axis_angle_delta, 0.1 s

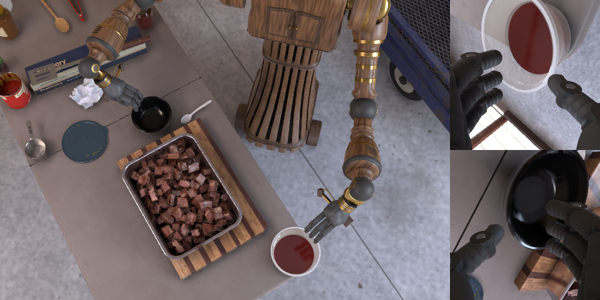R 456 -531 968, 4 53 -85, 6 85 53, 43, tips 0 -31 145, 23 30 147, 0 30 147, -23 30 146. L 780 239 1017, 51 -39 -77, -61 47 -64, 47, tips 0 33 145, 23 -31 146, 0 -31 146, -23 -31 146. Camera 1275 69 2868, -35 -10 -93, -25 97 -1

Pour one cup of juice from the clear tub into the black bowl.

right position: -0.1 -0.1 -2.5; gripper: 4.4; thumb: 0.0 0.0 0.0; index: 0.0 0.0 0.0; middle: 0.0 0.0 0.0; ring: 0.0 0.0 0.0
left position: 0.2 0.0 -2.9; rotation: -0.01 0.04 -1.00 0.5; gripper: 4.7; thumb: 0.0 0.0 0.0; index: 0.0 0.0 0.0; middle: 0.0 0.0 0.0; ring: 0.0 0.0 0.0
